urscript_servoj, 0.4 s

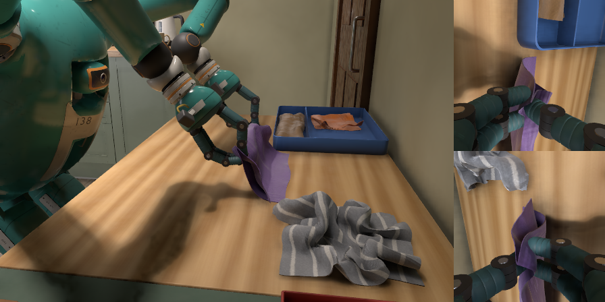R joints 135 70 -122 135 38 -62 -67, 529 -180 81, 67 2 -74, -74 -1 -67, 0, tips 0 -7 142, 12 6 144, -12 8 145. L joints 133 45 -109 123 50 -74 -60, 530 43 83, 67 0 -74, 74 0 67, 0, tips 0 4 142, 12 -7 145, -12 -6 145. Torso joints 371. Base. Camera 626 -845 318, -17 93 -32, 98 18 -1
servoj([2.3643, 1.2299, -2.1342, 2.3490, 0.6606, -1.0746, -1.1771]) # right
rq_move(255) # right
set_thumb([0.000, -0.007, 0.142]) # right
set_index([0.012, 0.006, 0.144]) # right
set_middle([-0.012, 0.008, 0.145]) # right
servoj([2.3137, 0.7894, -1.8952, 2.1516, 0.8687, -1.2932, -1.0522]) # left
rq_move(255) # left
set_thumb([0.000, 0.004, 0.142]) # left
set_index([0.012, -0.007, 0.145]) # left
set_middle([-0.012, -0.006, 0.145]) # left
set_torso([0.371])
set_base([0.000, 0.000, 0.0000])

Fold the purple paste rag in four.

servoj([2.3469, 1.2305, -2.1394, 2.3957, 0.6829, -1.0875, -1.1629]) # right
set_thumb([0.000, 0.017, 0.126]) # right
set_index([0.012, -0.013, 0.133]) # right
set_middle([-0.012, -0.014, 0.134]) # right
servoj([2.3055, 0.7720, -1.8998, 2.1929, 0.8980, -1.2987, -1.0132]) # left
set_thumb([0.000, -0.018, 0.127]) # left
set_index([0.012, 0.013, 0.134]) # left
set_middle([-0.012, 0.014, 0.133]) # left
set_base([0.000, 0.000, 0.0001])
